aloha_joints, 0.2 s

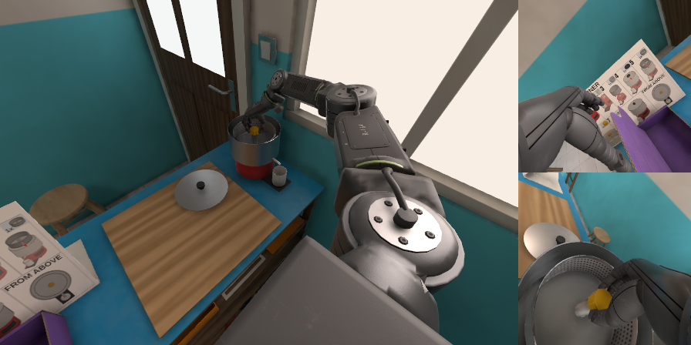R joints 84 64 -98 45 132 -60 -67, 566 -525 201, 0 0 -100, 82 58 0, 28, tips 13 18 105, 18 59 105, 3 59 106, -11 58 102, -23 61 92. L joints 136 86 -120 125 78 -72 40, 450 346 364, 0 0 -100, -100 0 0, 81, tips 13 10 103, 18 -89 104, 3 -90 105, -11 -90 102, -24 -88 86. Torso joints 816. Base. Head -47 47. Camera 107 -59 666, 46 -50 -73, -73 -68 0
[2.375, 1.507, -2.097, 2.177, 1.363, -1.264, 0.701, 1.00, 0.013, 0.010, 0.103, 0.018, -0.089, 0.104, 0.003, -0.090, 0.105, -0.011, -0.090, 0.102, -0.024, -0.088, 0.086, 1.464, 1.110, -1.714, 0.793, 2.305, -1.040, -1.164, 0.35, 0.013, 0.018, 0.105, 0.018, 0.059, 0.105, 0.003, 0.059, 0.106, -0.011, 0.058, 0.102, -0.023, 0.061, 0.092, 0.816, 0.000, 0.000, 0.000, -0.821, 0.820]

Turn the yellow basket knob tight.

[2.377, 1.506, -2.095, 2.179, 1.365, -1.267, 0.702, 1.00, 0.013, 0.010, 0.103, 0.018, -0.089, 0.104, 0.003, -0.090, 0.105, -0.011, -0.090, 0.102, -0.024, -0.088, 0.086, 1.561, 1.209, -1.847, 1.030, 2.160, -0.809, -0.765, 0.33, 0.013, 0.020, 0.104, 0.018, 0.055, 0.105, 0.003, 0.058, 0.105, -0.011, 0.054, 0.102, -0.023, 0.056, 0.092, 0.815, 0.000, 0.000, 0.000, -0.820, 0.820]
